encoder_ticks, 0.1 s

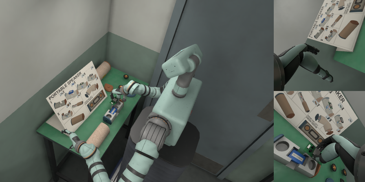R joints 12 19 -36 125 34 -118 87, 372 -123 115, 0 0 -100, 99 -10 0, 20, tips 13 23 104, 18 55 105, 3 56 105. L joints -3 60 -27 119 -9 -31 59, 436 299 134, 61 8 -79, -73 45 -51, 81, tips 13 10 103, 18 -89 104, 3 -89 105. Torso joints 356. Base. Camera -11 800 1263, 18 -67 -72, -89 -43 18
2180,2268,1644,3475,2434,705,3034,20,13,23,104,18,55,105,3,56,105,2018,2728,1741,3405,1940,1693,2717,81,13,10,103,18,-89,104,3,-89,105,356,0,0,2048

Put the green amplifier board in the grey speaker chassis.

2180,2304,1571,3438,2393,824,3002,5,15,41,99,18,43,102,3,50,103,2018,2727,1741,3405,1939,1693,2717,81,13,10,103,18,-89,104,3,-89,105,356,0,0,2048
